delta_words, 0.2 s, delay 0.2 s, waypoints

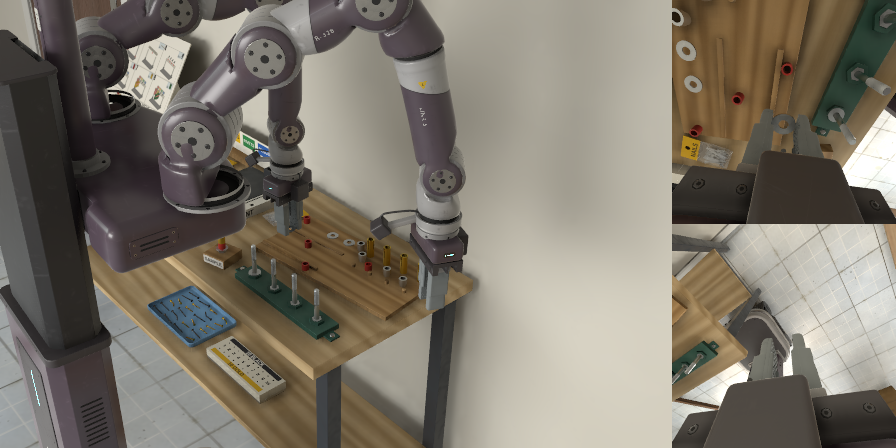R 152 770 1061, -1 100 0, 29 0 -96, 20. L -96 897 1486, 0 100 0, -70 0 -72, 25. Base. Camera 1749, 0 52 86, 100 0 0

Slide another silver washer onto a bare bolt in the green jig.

R right 0 L left 18 up 14 near 94 tipaway 0 close 6 B501500500
